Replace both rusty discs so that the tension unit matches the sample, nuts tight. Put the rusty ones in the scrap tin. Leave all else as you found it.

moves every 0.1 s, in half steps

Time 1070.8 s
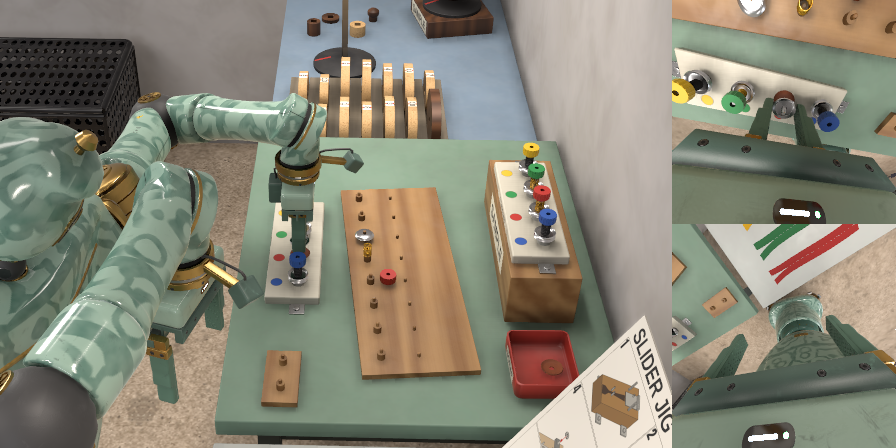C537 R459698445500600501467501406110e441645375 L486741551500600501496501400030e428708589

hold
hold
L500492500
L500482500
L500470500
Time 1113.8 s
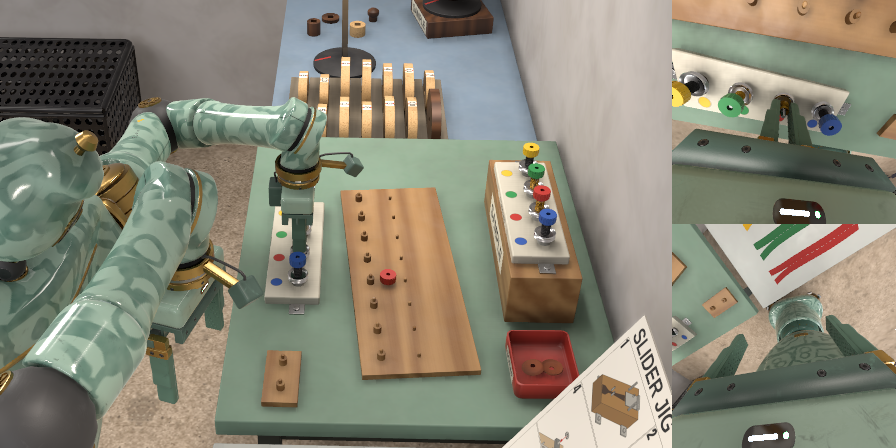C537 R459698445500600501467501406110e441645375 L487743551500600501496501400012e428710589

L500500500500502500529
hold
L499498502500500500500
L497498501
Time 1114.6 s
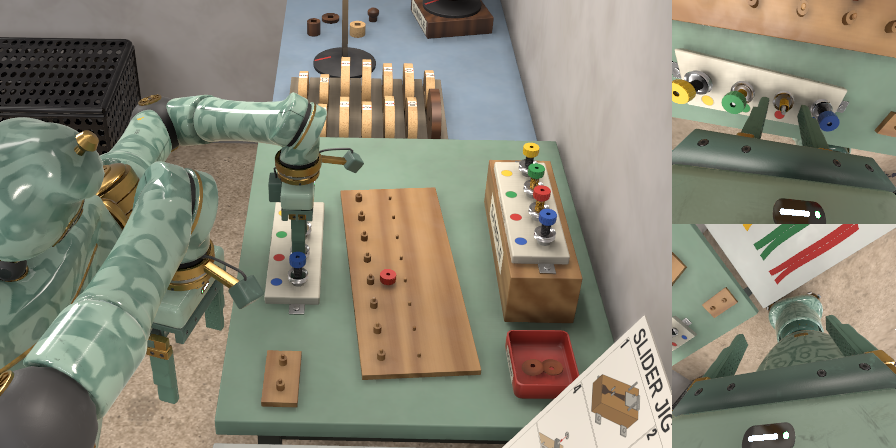C537 R459698445500600501467501406110e441645375 L486740551500600501495501400041e428709589

L505460498
L525458490
L551466483
L576478473
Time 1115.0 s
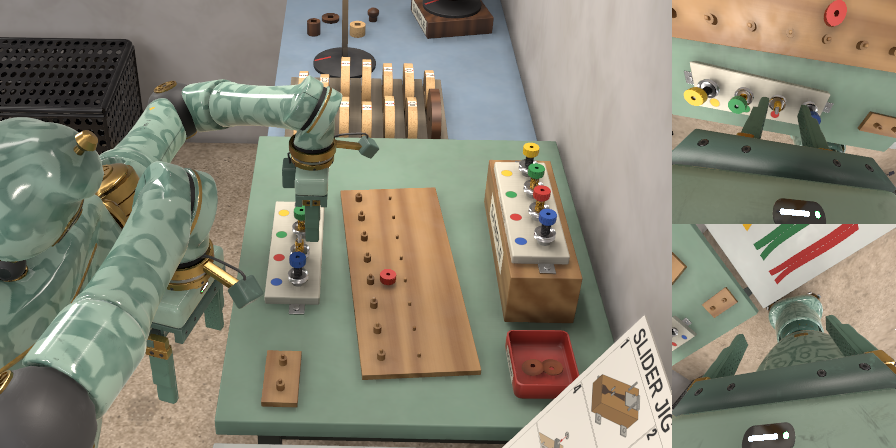C537 R459698445500600501467501406110e441645375 L494733549500600501496501400041e436703589

L591492465
L597504463
L596514465
L587528469
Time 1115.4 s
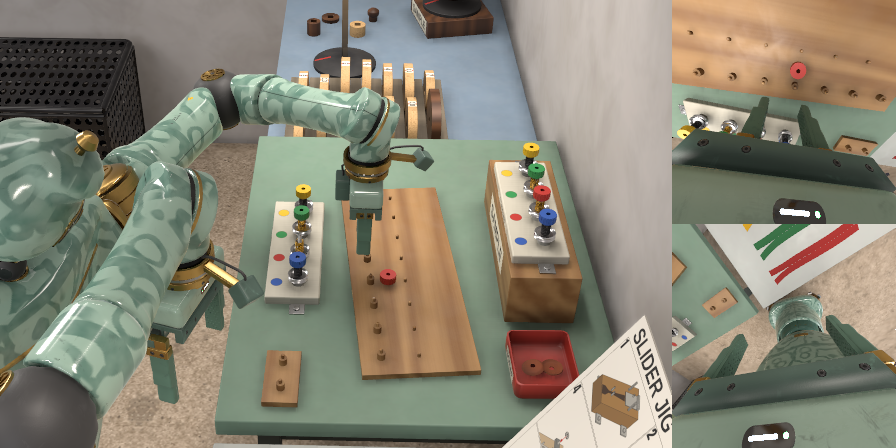C537 R459698445500600501467501406110e441645375 L514734541499600501496501400041e455695585

L571536475
L543536486
L519528494
L504516500
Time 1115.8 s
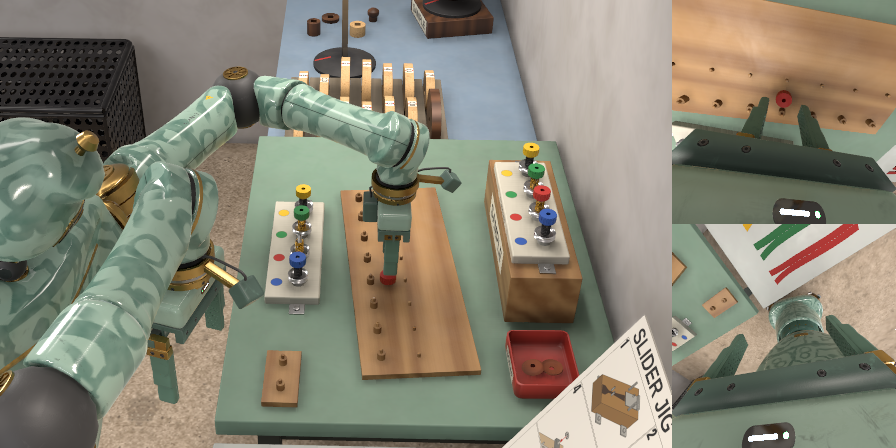C537 R459698445500600501467501406110e441645375 L522741538499600501495501400041e463692581

L500504500
L500500500501500498500
L498498499
hold
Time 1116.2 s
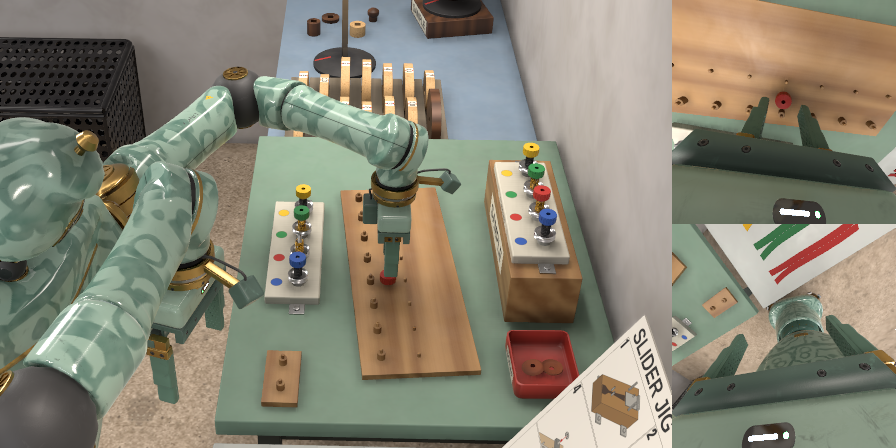C537 R459698445500600501467501406110e441645375 L522741538500600501495501400041e463692581

hold
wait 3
L497506501
L497514501
L497524501
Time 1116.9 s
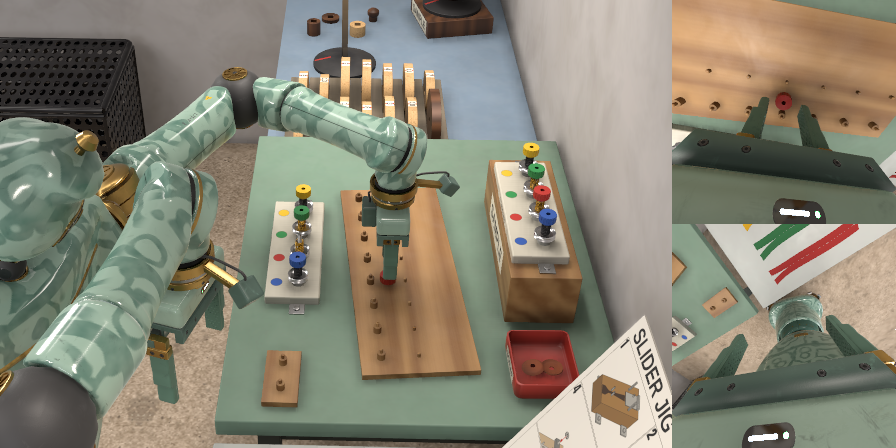C537 R459698445500600501467501406110e441645375 L521743538500600501495501400041e462692581

L497528501
L497526501
L498518499
L498512499
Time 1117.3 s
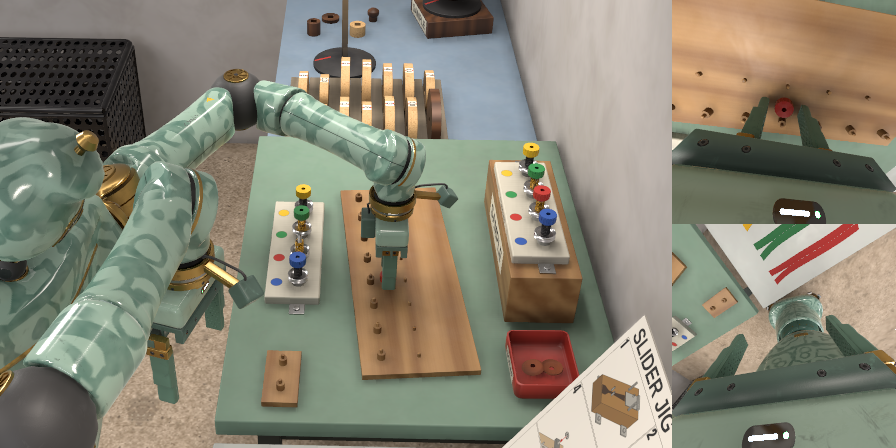C537 R459698445500600501467501406110e441645375 L521748538500600501495501400041e462693581

hold
hold
hold
L500498500500500500468
hold
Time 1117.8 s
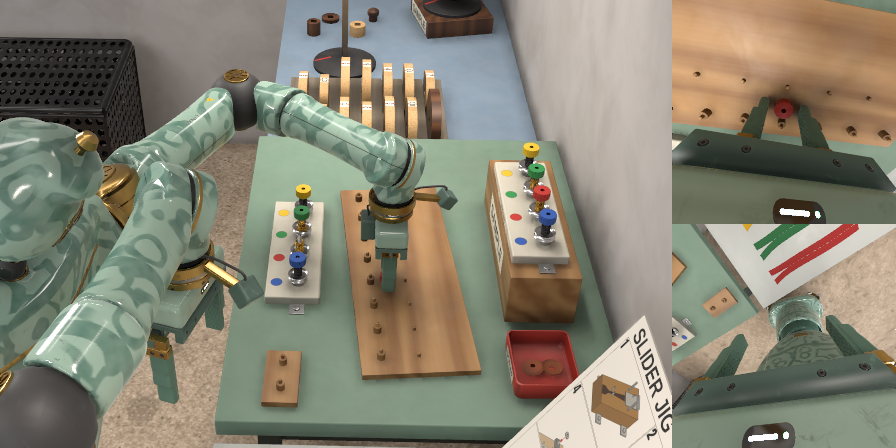C537 R459698445500600501467501406110e441645375 L521749538500600501495501400037e462693581

hold
hold
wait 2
L497494501
L497486501
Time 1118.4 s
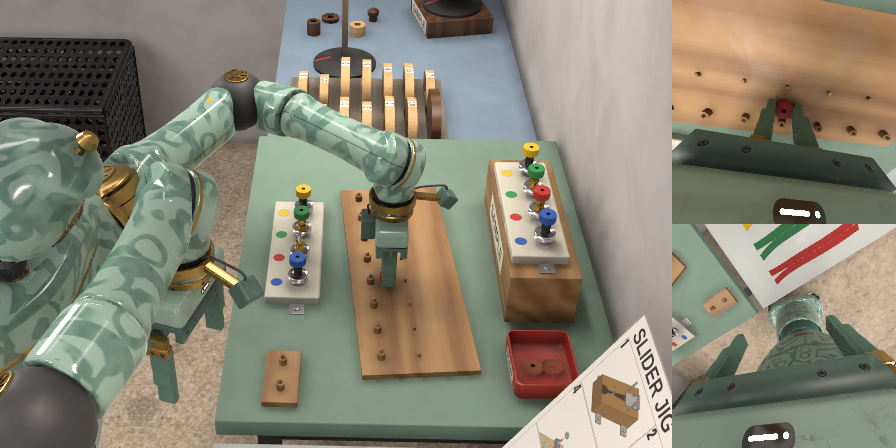C537 R459698445500600501467501406110e441645375 L521748538500600501495501400023e462693581

L498472499
L497460501498498499500
L479452505498484499500
L457448514500468500500
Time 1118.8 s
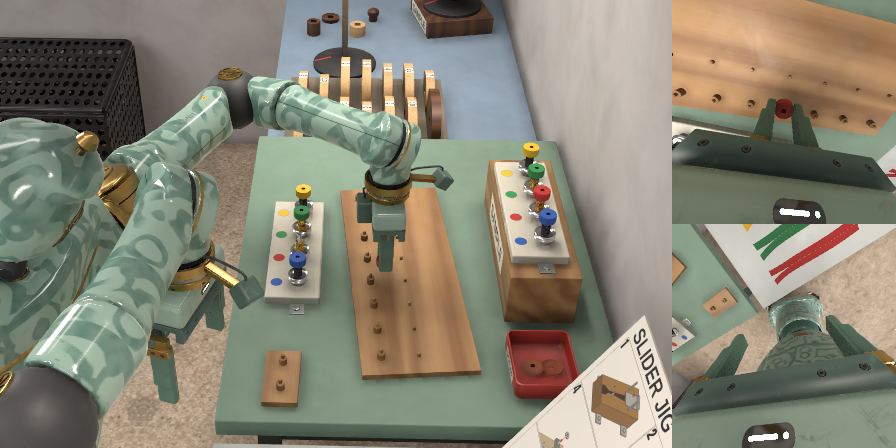C537 R459698445499600501467501406110e441645375 L518740539501600500503500400023e460693582

L435448523500450500500
L418452531499436502500
L407460534499430502500
L404470535501428503500
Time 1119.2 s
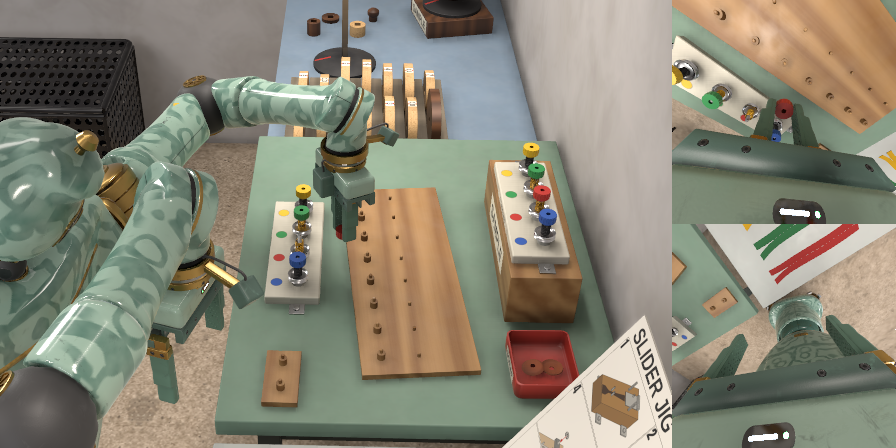C537 R459698445499600501467501406110e441645375 L502730546502600500546499411023e448699587

L407486534501428503500
Re500500500 L415502532501428503500e412508515
L442514522501440503500
L470520512501454503500
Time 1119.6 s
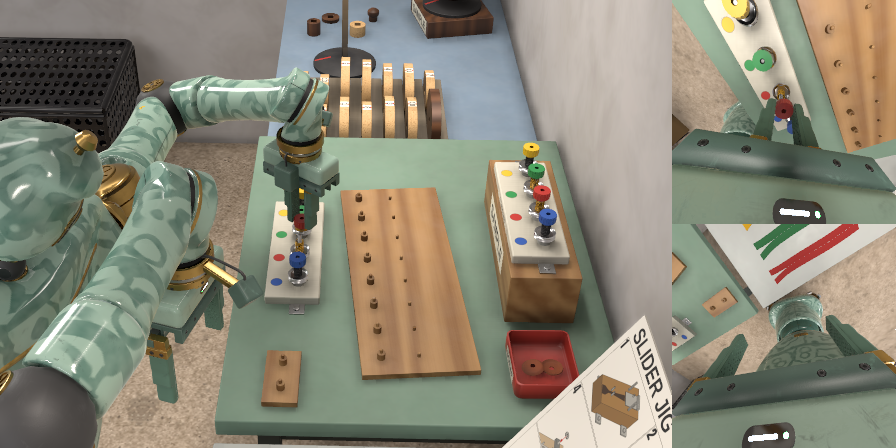C537 R459698445500600501467501406110e441645375 L487731551501600500581500441023e431702590

L489516504500476500500
L497506501500492500500
hold
hold
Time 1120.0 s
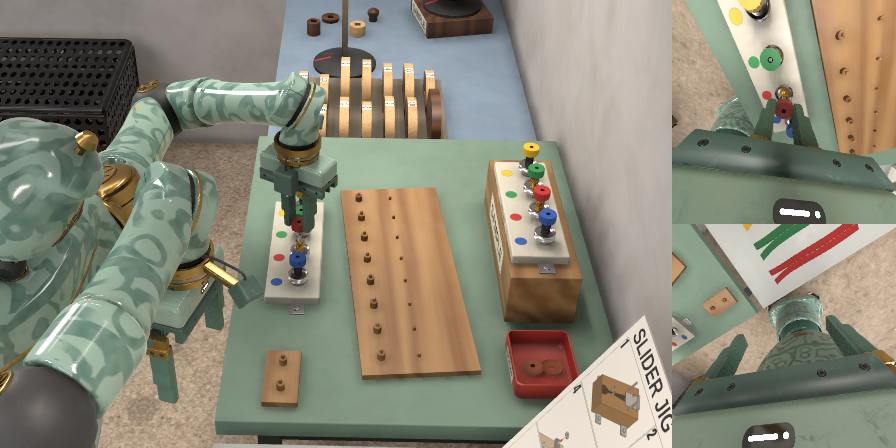C537 R459698445500600501467501406110e441645375 L487733551500600501585500447023e429703590

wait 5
L498502499
L498508499498500499500
L499510502
L499510502
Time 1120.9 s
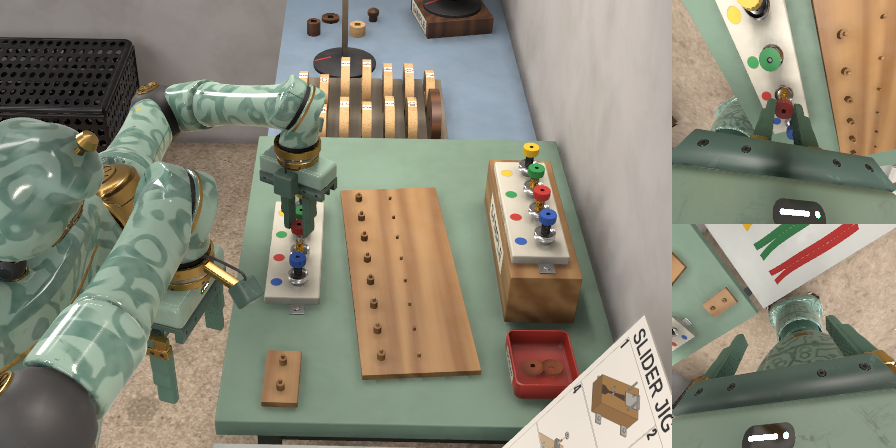C537 R459698445500600501467501406110e441645375 L486734551501600500585499447023e429704590

L500510500
L498512499
L498512499
L498510499
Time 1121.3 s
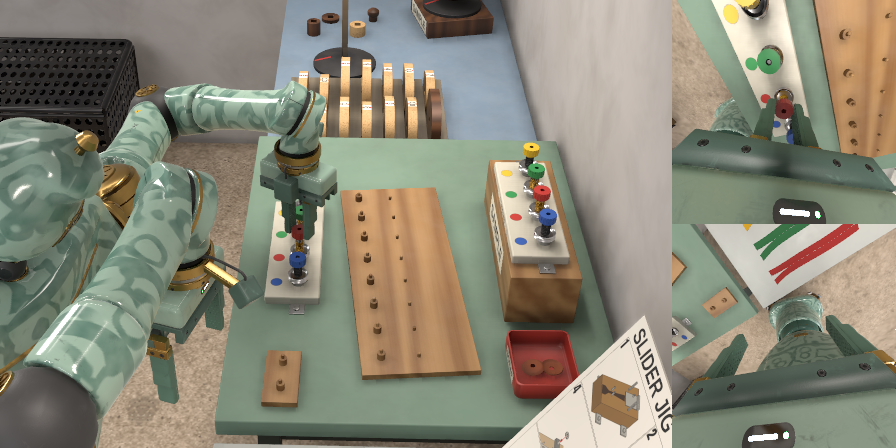C537 R459698445500600501467501406110e441645375 L487737552501600500585499447023e428705590

L500506500
L498498499
hold
hold
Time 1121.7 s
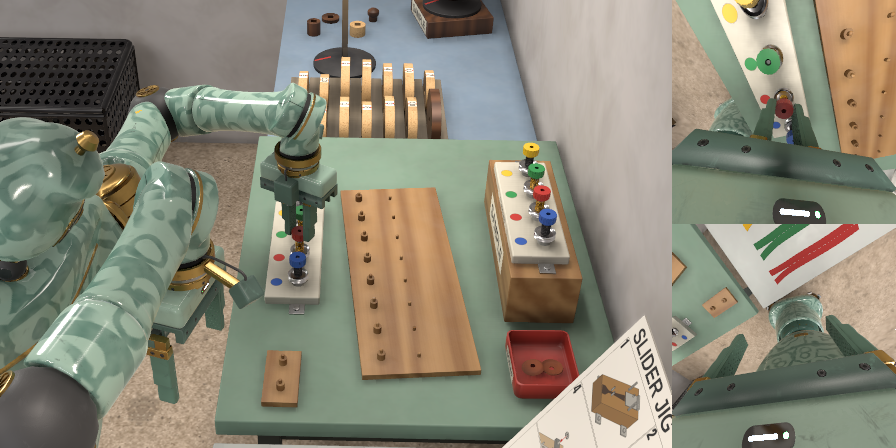C537 R459698446500600501467501406110e441645375 L487737551501600500585499447023e428705590

hold
hold
hold
L497498501498546499500
L498500499498592499500
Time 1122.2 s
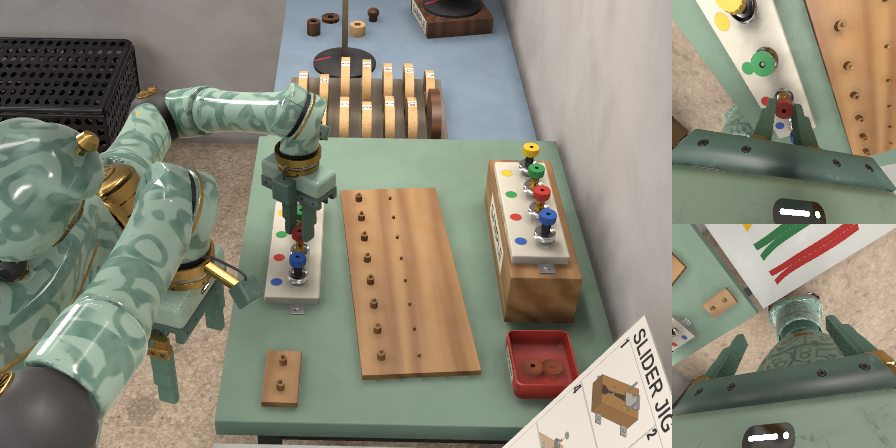C537 R459698445500600501467501406110e441645375 L487737551501600500572499430023e428706590

L500500500500614500500
L500500500500614500500e502504501
L499500502498614499500
L499500502500614500500e500498500
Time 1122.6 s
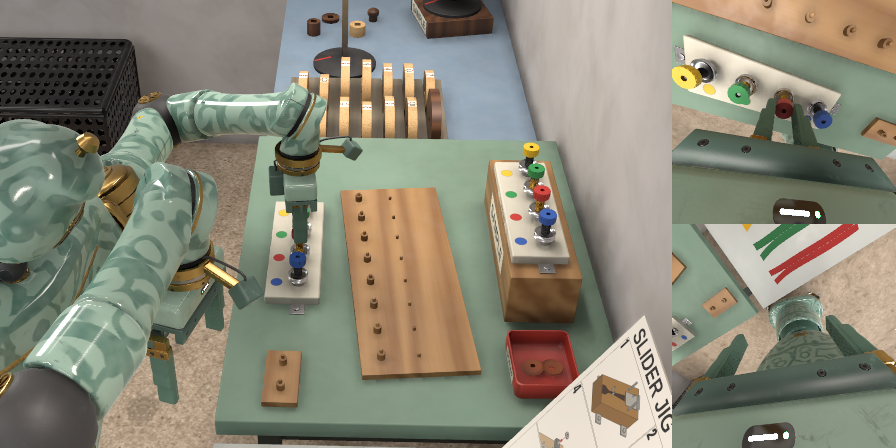C537 R459698445500600501467501406110e441645375 L487737551500600500497500400023e429708589

L499500502501614498500e495498502
L499500502501614498500
L499500502500616500500e500502500
L499500502501616498500e499496502
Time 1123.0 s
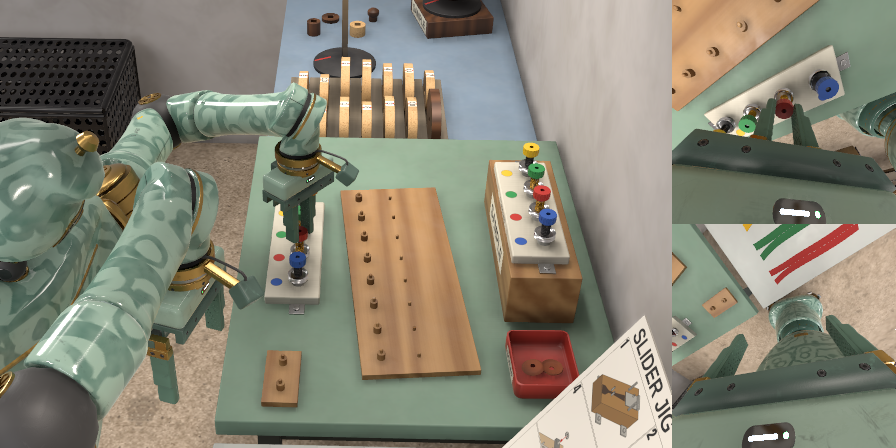C537 R459698445500600501467501406110e441645375 L487737551501600499424500435023e429708589

L499500502501616498500e500492500
L499500502501614498500e497498501
L499500502501616498500
L501500503501614498500e503502499
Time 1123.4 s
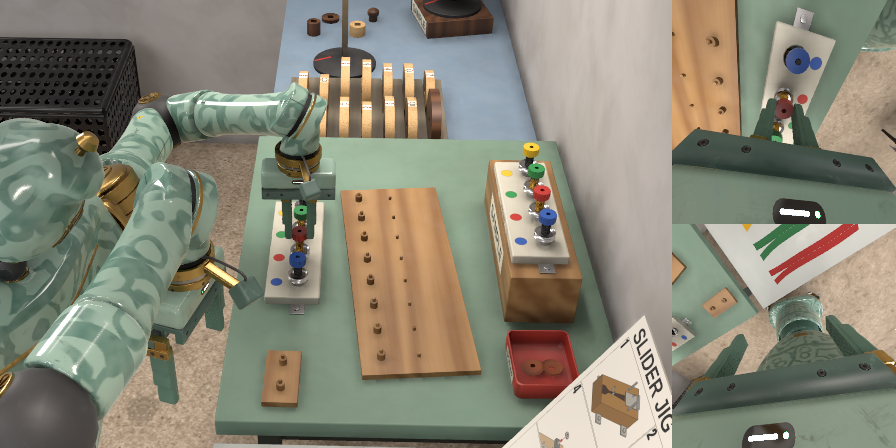C537 R459698445500600501467501406110e441645375 L487737551500600499401500512023e429708589

L501500503501614498500e503498499
L501500503502616496500e495496502
L501500503502614496500
L501500503501614498500e500502500
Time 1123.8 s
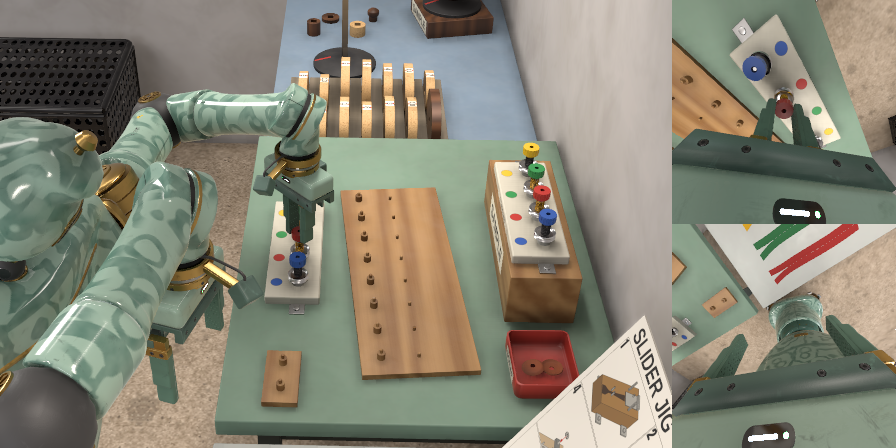C537 R459698445500600501467501406110e441645375 L486737551500600500442500581023e429708589

L501500503499616497500e498498499
L501500503499616497500e498498499
L501500503501614498500e497498501
L501500503501614498500
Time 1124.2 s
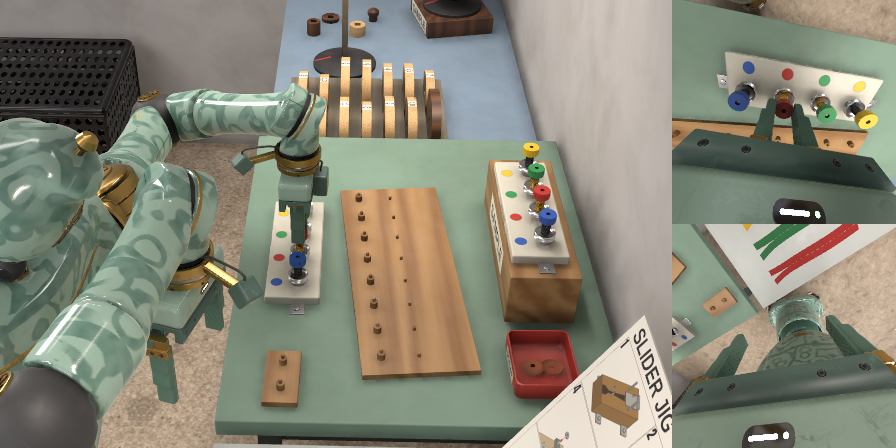C537 R459698445500600501467501406110e441645375 L486737551500600500521500598023e429707590

L501500503501614498500e497504501
L501500503501616498500e497498501
L502500501501614498500
L502500501501610498500
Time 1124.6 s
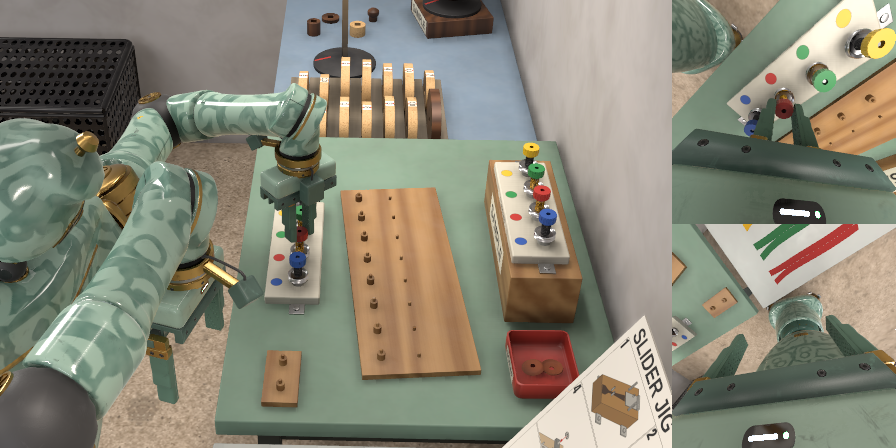C537 R459698445500600501467501406110e441645375 L486737552500600500586500551023e429708589

L502500501499578497500
L502500501499542497500
L502500501501516498500
hold
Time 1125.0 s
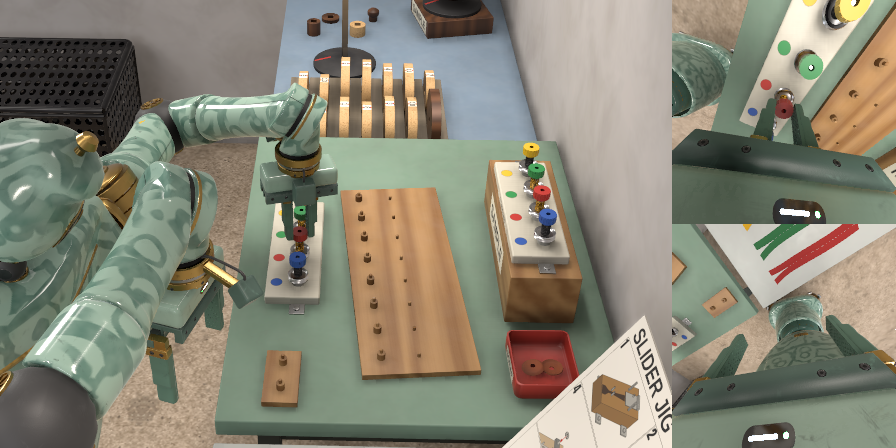C537 R459698445500600501467501406110e441645375 L487737552500600500597500524023e430711589

hold
L502500501500454500510
L501500503500406500500
L499500502500386500500
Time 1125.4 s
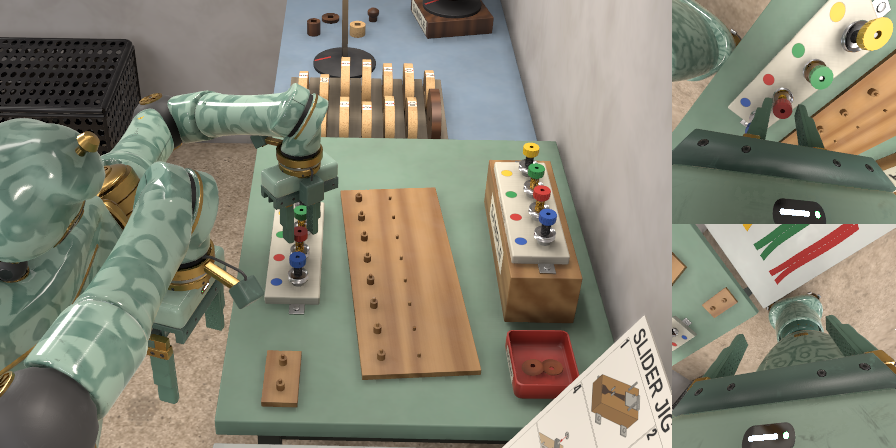C537 R459698445500600501467501406110e441645375 L487738552500600499579500561033e429708589

L499498502501384498500
L500498500501384498500
L500498500500386500500
L498498499499386502500e499490502
